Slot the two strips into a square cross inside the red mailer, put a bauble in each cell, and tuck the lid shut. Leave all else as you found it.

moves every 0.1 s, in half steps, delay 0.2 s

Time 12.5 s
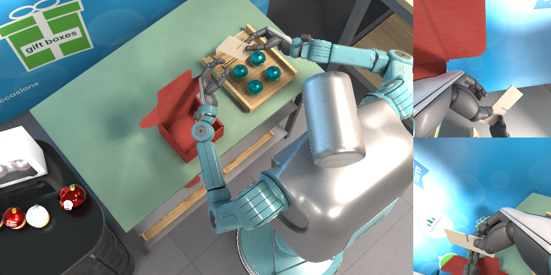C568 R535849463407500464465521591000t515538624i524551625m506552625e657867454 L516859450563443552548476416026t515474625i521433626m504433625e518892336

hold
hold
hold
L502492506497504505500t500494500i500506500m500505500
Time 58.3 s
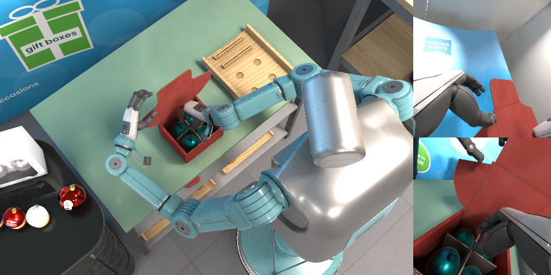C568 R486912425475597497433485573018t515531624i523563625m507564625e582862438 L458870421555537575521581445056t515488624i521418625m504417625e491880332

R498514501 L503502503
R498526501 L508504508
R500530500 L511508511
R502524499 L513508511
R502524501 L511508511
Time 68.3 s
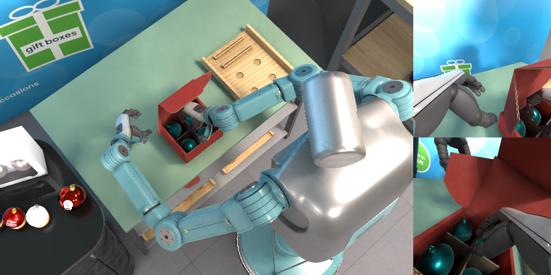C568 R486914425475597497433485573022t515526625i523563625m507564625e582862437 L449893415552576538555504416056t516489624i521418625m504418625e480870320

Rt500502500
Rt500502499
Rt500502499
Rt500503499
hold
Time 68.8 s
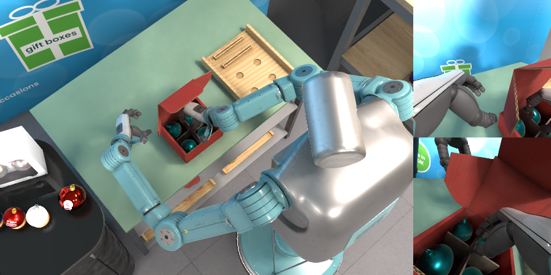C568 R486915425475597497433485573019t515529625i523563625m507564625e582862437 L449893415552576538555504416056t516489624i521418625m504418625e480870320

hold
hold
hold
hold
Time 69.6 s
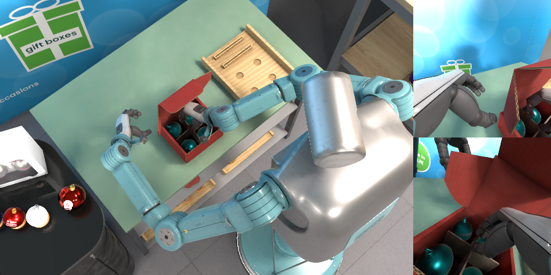C568 R486915425475597497433485573018t515530624i523563625m507564625e582862437 L449893415552576538555504416056t516489624i521418625m504418625e480869320

R541452491t499490501i500510500m500509500 L490500439t500491500i500509500m500509500
R566450505t500485500i500515500m500514500 L512500422t500488500i500512500m500512500
R581464526t500484500i500516500m500516500e563498564 L542504423499500502500t500489500i500512500m500512500
R590476542e576496567 L564510431494498510500t500490500i500511500m500511500
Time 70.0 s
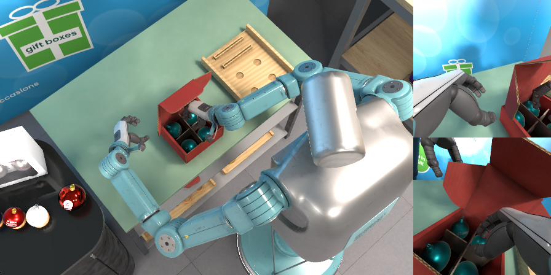C568 R494908425475597497433485573034t514522625i524572626m507572625e587862443 L449893404552576538555505417041t516482625i521425625m504426625e482869311

R588480551e583494563 L578514442492496517500t500492500i500505500m500505500
R580484561494500500500e588490557 L583518461489494522500t499497500i500505500m500504500
R570486577488502501500e589482555 L584522482488492526500i500501500m500501500
R553484589482502503500e588474549 L580522512487492528500t500497498i500504499m500503499
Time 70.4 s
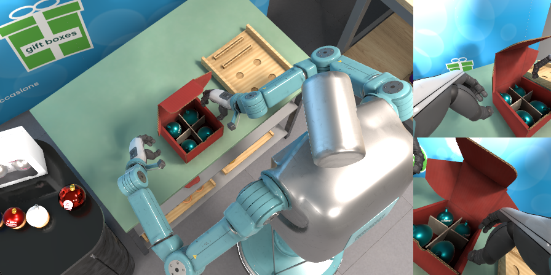C568 R509904434475597497433485573056t515512624i524582626m507582625e599862454 L462896393544582536557506418023t516472625i521435625m504435625e488868296

R536482596478502504500e575470542 L574522536487492530500t500498500i500501500m500501500
R507478597474502503500e546466531 L563520560487492530500t500497500i500502500m500501500
R480474594472502503500e512464522 L556522572489492528500t500494499i500503499m500501500
R450466586474502505500e476464512 L546520579490494523500t500499500i500499500m500499500
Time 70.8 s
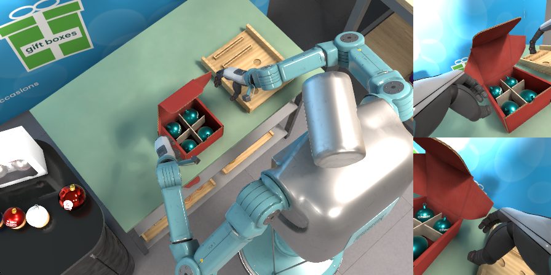C568 R519900452473595484434494575056t515511624i523582625m507583625e617857464 L477901397524592530560510421018t515470624i521437625m504437625e496872292

R435468573477502506500e451470503 L538522581493496519500t500501500
R423472560479502506500e431474491 L523524577495498512500m500499500
R422482548480502503500e423478483 L510528570
R432504516486502502500 L501532558501500502500
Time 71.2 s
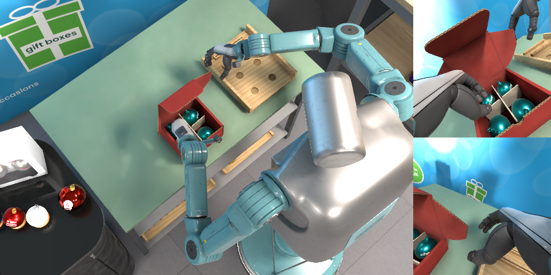C568 R506893470470589465435507576056t515511624i523582625m507583625e610849467 L486906415508597524561514422018t515469624i521437625m504436625e502886315

R448526485494502502500 L495534545
R472524479 L496522524
L498508509
hold
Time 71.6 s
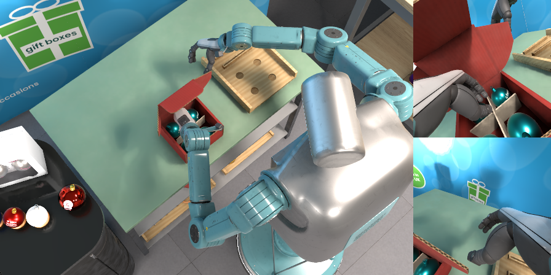C568 R495895469469586460436512576056t515511624i523582625m507583625e599849462 L485912425507597524561515422018t515469624i521437625m504436625e504888324

hold
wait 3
L499500498
hold
hold
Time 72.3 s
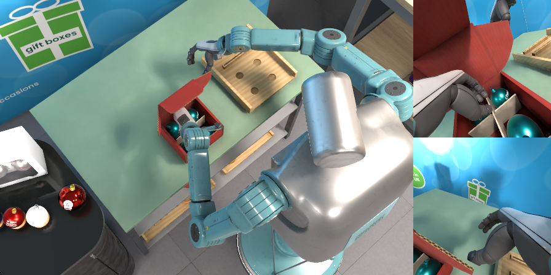C568 R495895469468586460436512576056t515511624i523582625m507583625e599849462 L485912425507597524561515422018t515469624i521437625m504436625e504888324

hold
R502500499 L500512500
R504500499 L500526500
R510502491 L502530499
R518502481 L502524499
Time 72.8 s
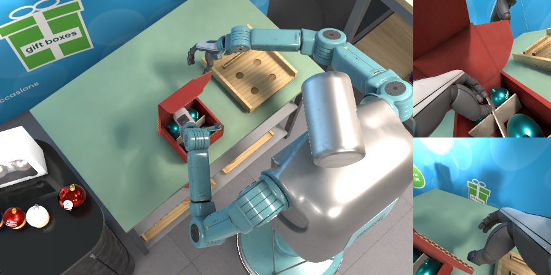C568 R495895469468586460436511576056t515511624i523582625m507583625e599849462 L485913425507597524561515422018t515469624i521437625m504436625e504888323

R520504476 L501524498
R518504475t501500500 Lt499503501
R515506471 Lt499504502
R513506463
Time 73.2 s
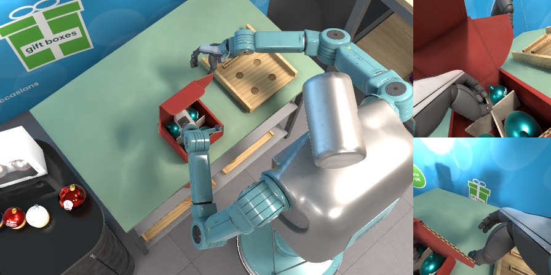C568 R499895465468586461436511576056t515512624i523582625m507583625e604851463 L486915424507597525561516422016t516467623i521437625m504436625e505888323

R510506454 Lt499505502
R505506449t501497500e503508497
R494504448e492504494 Lt499506502
R482502449t502496500
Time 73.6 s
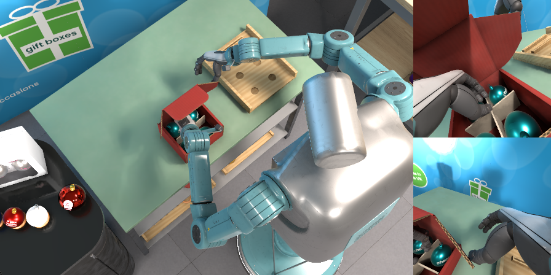C568 R502897457468586460436511576054t514514624i523582625m507583625e606853463 L485915425507597524561515422016t516467624i521437625m504436625e505888323

R473500453t502495500 Lt499507502
R464498460
R459496470 Lt498508502
R462496481t503496501
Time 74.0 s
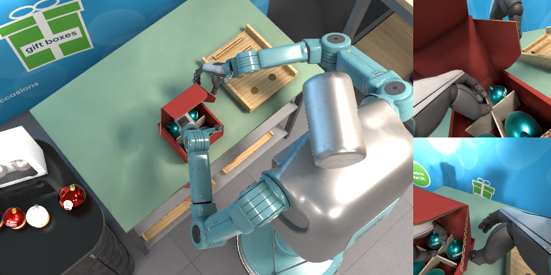C568 R499897447468586460436511576055t514512624i523582625m507583625e601854460 L485915425507597525561515422016t516467624i521437625m504436625e505888323

R489498499 L500520500t498508502
R521502517t503499501 L500518500t498509501
R535502538 L500514500t498509501
R532502549t502501500e535490524 L502512499
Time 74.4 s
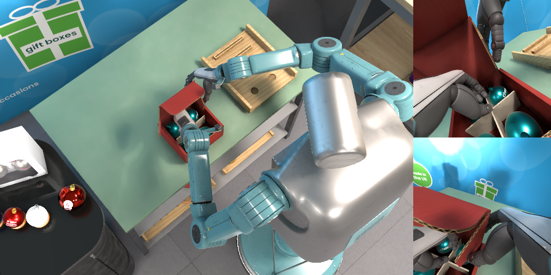C568 R494896444468586460436511576059t515508625i523582625m507583625e599854459 L485915425507597524561515422017t516468625i521437625m504436625e504888323

R527500553t501502500 L502508499
R522498552t501502499 L501506498t498508502
R517494541t499502499 L501504498
R514494527 L499502498
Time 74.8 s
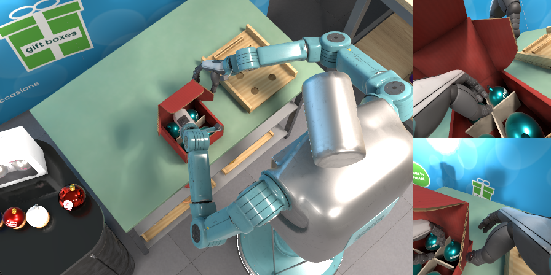C568 R500896452468586460436511576059t517509625i523582625m507583625e604853462 L485915425507597524561515422019t515470624i521437625m504436625e505888323

R508496514t498501500
Lt499504500
Lt499503500
Lt499501500
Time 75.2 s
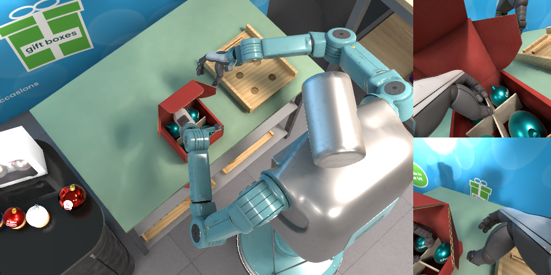C568 R503895459468586460436512576056t516511624i523582625m507583625e608852464 L485914425507597524561515422022t514474626i521437625m504436625e504888323

hold
Lt499500500
Lt500499499
hold
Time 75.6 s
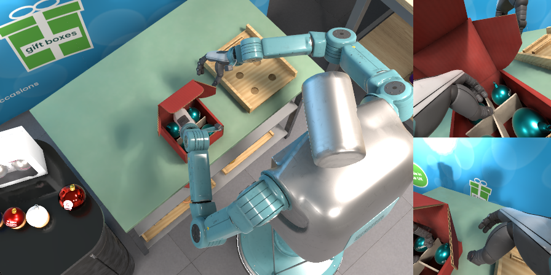C568 R503895459468586460436511576056t515511624i523582625m507583625e608852464 L485914425507597524561515422022t514473625i521437625m504436625e504888323

Lt500498499
hold
Lt500498500
L500502500t500498500
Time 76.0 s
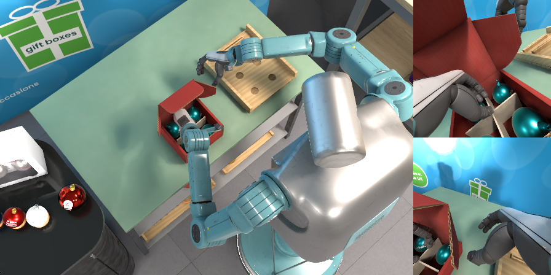C568 R503895459468586460436511576056t515511624i523582625m507583625e608852464 L485915425507597524561515422021t515472624i521437625m504436625e505888323

Lt500498500
hold
Lt500499500
R498498501500498500500 L505488488t500507500i500494500m500494500
